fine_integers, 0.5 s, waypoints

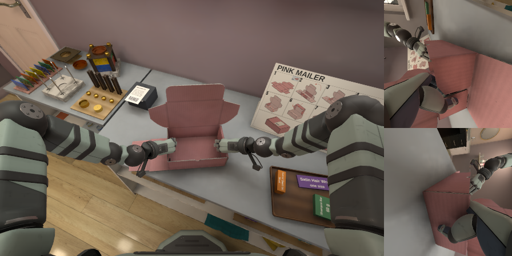R 511 -130 34, 59 12 -80, -10 99 8, 4, tips 15 32 103, 20 47 104, 4 48 103, -10 49 102. L 506 99 53, 68 5 -73, -9 100 -1, 2, tips 14 -31 104, 19 -45 106, 4 -46 105, -10 -46 103. Base. Head 0 54. Camera 122 0 710, 58 0 -81, 0 -100 0
51106,-12977,3373,-899,24994,1404,372,1510,3154,10278,1973,4724,10406,391,4847,10300,-1007,4893,10165,50606,9879,5283,-1129,23886,284,184,1356,-3089,10415,1883,-4514,10609,366,-4553,10522,-1036,-4572,10290,0,0,0,-1,9491

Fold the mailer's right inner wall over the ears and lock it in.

51074,-12925,2117,-1044,25013,1497,33,1671,5753,8944,1712,3294,9666,409,4349,10078,-997,4608,10060,50941,10224,8084,-1059,25863,234,3015,1245,-1754,10421,1800,-5991,10498,358,-6049,10507,-1036,-6161,10205,-1,-6,-5,-8,9490
